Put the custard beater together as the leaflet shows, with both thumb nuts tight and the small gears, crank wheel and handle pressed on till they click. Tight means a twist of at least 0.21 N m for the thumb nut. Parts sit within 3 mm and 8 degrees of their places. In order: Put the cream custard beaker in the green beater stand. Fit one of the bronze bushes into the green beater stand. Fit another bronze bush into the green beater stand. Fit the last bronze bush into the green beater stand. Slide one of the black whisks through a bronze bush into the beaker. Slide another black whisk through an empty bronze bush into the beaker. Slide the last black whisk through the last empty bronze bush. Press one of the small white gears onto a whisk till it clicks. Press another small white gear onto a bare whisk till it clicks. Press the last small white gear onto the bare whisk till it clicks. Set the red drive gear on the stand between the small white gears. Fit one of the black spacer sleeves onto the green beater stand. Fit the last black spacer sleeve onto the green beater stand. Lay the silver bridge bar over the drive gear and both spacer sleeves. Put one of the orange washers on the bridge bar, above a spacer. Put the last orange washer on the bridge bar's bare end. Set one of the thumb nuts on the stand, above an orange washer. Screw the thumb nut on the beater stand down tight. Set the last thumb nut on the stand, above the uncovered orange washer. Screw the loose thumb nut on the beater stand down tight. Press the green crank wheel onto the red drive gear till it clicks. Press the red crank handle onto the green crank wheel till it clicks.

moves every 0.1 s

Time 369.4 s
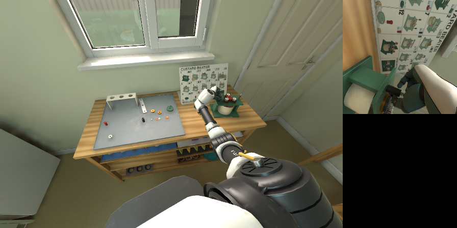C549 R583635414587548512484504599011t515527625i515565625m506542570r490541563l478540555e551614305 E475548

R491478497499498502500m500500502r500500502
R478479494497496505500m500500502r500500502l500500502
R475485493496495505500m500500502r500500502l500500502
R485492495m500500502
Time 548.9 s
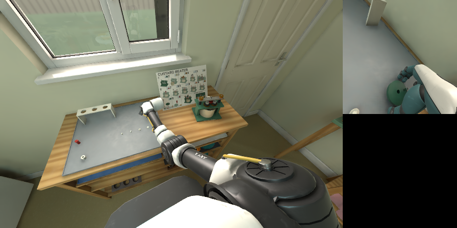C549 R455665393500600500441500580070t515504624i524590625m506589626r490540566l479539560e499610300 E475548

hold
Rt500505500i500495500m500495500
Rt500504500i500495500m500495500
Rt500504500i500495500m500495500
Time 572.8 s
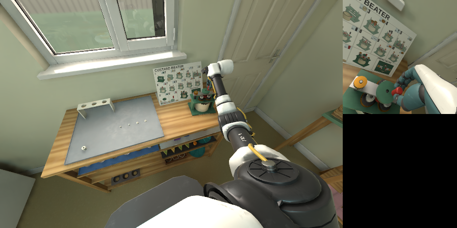C549 R562619422501600502501498600010t514534624i523559625m506559625r490543555l478542550e556594320 E475548

R500502498
R500501498
hold
R499499498
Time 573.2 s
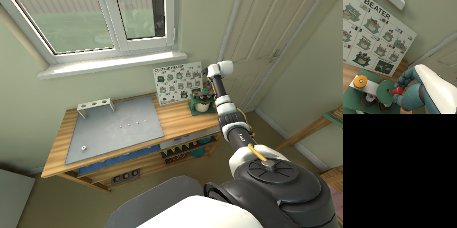C549 R562620423501600502502498600010t514534624i523559625m506559625r490543555l478542550e557594320 E475548

R499497498
Rt503517495i499490497
hold
hold
hold
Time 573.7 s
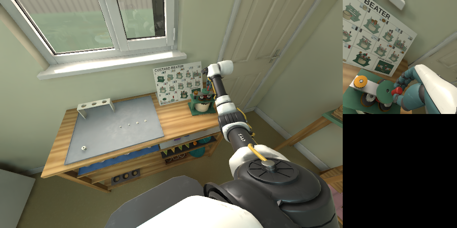C549 R562620422501600502502498600010t514534624i524558626m506559625r490543555l478542550e556594320 E475548

Rt501513496i498493497m500494498
Rt500504499i499497499m500498499
Rt500499500i500501500m500501500
Rt500497500i500503500m500503500
Rt500495500i500505500m500505500
Rt501484499i500516499m500517499r500498504l500498504
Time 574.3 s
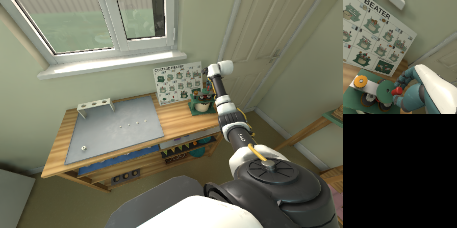C549 R562620422501600502502498600016t514531625i524562626m506563625r490543555l478542550e557594320 E475548

Rt501478500i499523500m500524500r500499503l500499503
Rm500518500r500498507l501498506
Rt500491500r500499504l501499503
Rl500500502
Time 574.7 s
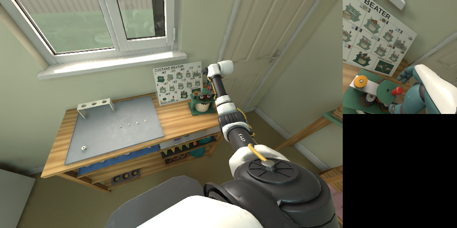C549 R562620422501600502501498600060t515510624i523584626m506585625r490540562l478539556e557594320 E475548

Rr500500502l500500502
Rr500500502
R499496499r500500502
R500490499r500500502l500500502
R500483498r500500502
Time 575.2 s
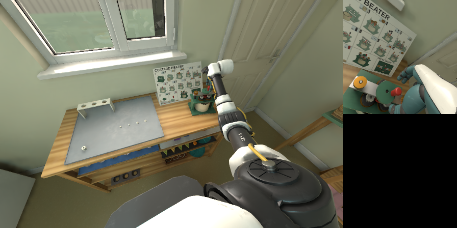C549 R562618422501600502501498600060t515509624i523584626m506585625r490540565l478539559e556594320 E475548

R499474495l501500501
R496469490
R491473476
R486481463
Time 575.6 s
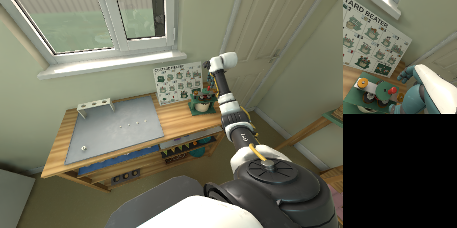C549 R560608416501600502502498600060t515509624i523584626m506585625r490540566l479539559e560593319 E475548

R485488459
R487492463
R489494471
R492496480
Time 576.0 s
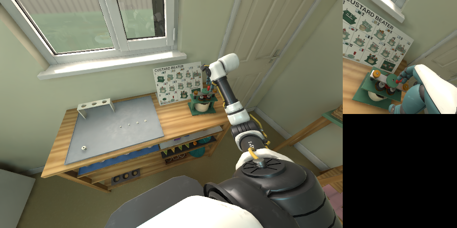C549 R555605403501600503502497600060t515509624i523584626m506585625r490540566l479539559e570599311 E475548

R495497489
hold
hold
hold
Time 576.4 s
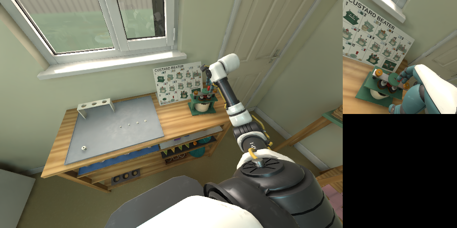C549 R554605401501600502502498600060t515509624i523584626m506585625r490540566l479539559e572599309 E475548

R499498498
hold
hold
hold
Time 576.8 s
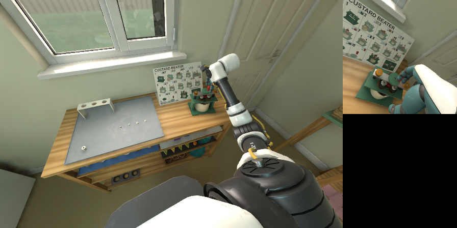C549 R554605401501600502502498600060t515509624i523584626m506585625r490540566l479539559e572599309 E475548

hold
hold
hold
hold
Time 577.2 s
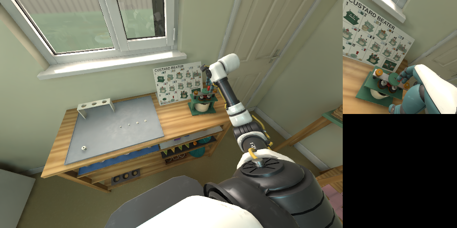C549 R554605401501600502502498600060t515509624i523584626m506585625r490540566l479539559e572599309 E475548

done
